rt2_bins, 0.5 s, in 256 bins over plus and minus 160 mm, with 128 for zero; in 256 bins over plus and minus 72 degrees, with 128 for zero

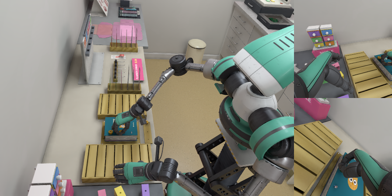R 559 -185 36, 5 1 -100, 100 -1 5, 0, tips 26 52 118, 21 56 123, 6 63 124, -10 43 56, -22 42 51. L 547 114 171, 0 -56 -83, -100 0 -1, 96, tips 15 12 123, 21 -106 124, 4 -106 125, -13 -107 122, -28 -104 102. Base. Camera 640 631 1001, -18 -73 -65, -98 16 9

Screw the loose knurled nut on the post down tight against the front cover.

0 128 128 128 128 128 128 255 122 124 133 128 129 129 128 129 129 128 128 128 128 128 128 128 128 128 128 128 128 0 128 128 128 128 128 128 128 128 128 128 128 128 128 128 128 128 128 128
